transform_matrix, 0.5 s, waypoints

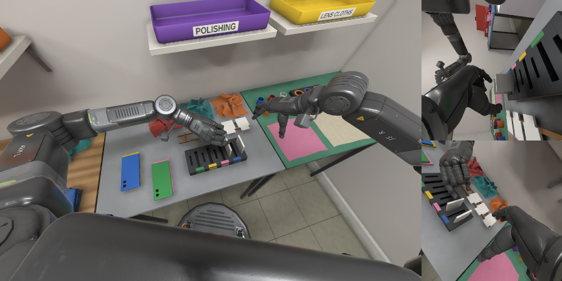R 436 -146 154, 0 0 -100, 65 76 0, 96, tips 15 -12 123, 21 106 124, 4 106 125, -13 107 122, -28 104 102. L 399 18 102, 38 -64 -66, 73 65 -21, 40, tips 15 -9 124, 15 -84 125, 6 -44 74, -10 -40 66, -21 -39 60. Base. Head 8 54. Camera 97 10 555, 52 8 -85, 14 -99 -1
right matrix: -0.761 0.649 0.003 0.436 0.649 0.761 -0.004 -0.146 -0.005 -0.001 -1.000 0.154; gripper: 0.096; thumb: 0.015 -0.012 0.123; index: 0.021 0.106 0.124; middle: 0.004 0.106 0.125; ring: -0.013 0.107 0.122; little: -0.028 0.104 0.102
left matrix: -0.570 0.726 0.384 0.399 0.400 0.654 -0.642 0.018 -0.717 -0.213 -0.663 0.102; gripper: 0.040; thumb: 0.015 -0.009 0.124; index: 0.015 -0.084 0.125; middle: 0.006 -0.044 0.074; ring: -0.010 -0.040 0.066; little: -0.021 -0.039 0.060
base: 0.000 0.000 0.000
head: 0.139 0.943

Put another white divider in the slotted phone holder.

right matrix: -0.761 0.649 0.002 0.436 0.649 0.761 -0.004 -0.146 -0.004 -0.001 -1.000 0.154
left matrix: -0.925 0.321 0.202 0.440 0.223 0.891 -0.396 0.025 -0.307 -0.322 -0.896 0.105; thumb: 0.015 -0.008 0.124; index: 0.015 -0.085 0.125; middle: 0.006 -0.043 0.074; little: -0.021 -0.039 0.059
head: 0.139 0.942
